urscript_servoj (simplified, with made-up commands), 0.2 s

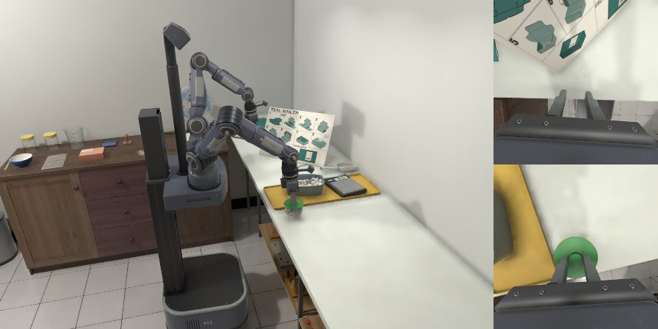R joints 51 31 38 107 -53 47 24, 436 -369 84, 10 -2 -99, -12 -99 0, 28. L joints -8 7 -14 120 -25 44 9, 389 278 182, 17 0 -99, 0 -100 0, 36. Torso joints 580. Base. Camera 47 -1743 935, 12 90 -43, 99 -16 -4
right: servoj([0.8835, 0.5449, 0.6555, 1.8603, -0.9265, 0.8237, 0.4165])
right: rq_move(190)
left: servoj([-0.1326, 0.1186, -0.2437, 2.0913, -0.4338, 0.7628, 0.1503])
left: rq_move(172)
set_torso([0.580])
set_base([0.000, 0.000, 0.0000])

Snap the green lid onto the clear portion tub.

right: servoj([0.8868, 0.5246, 0.6679, 1.8565, -0.9016, 0.8413, 0.3988])
right: rq_move(196)
set_base([0.000, 0.000, -0.0002])
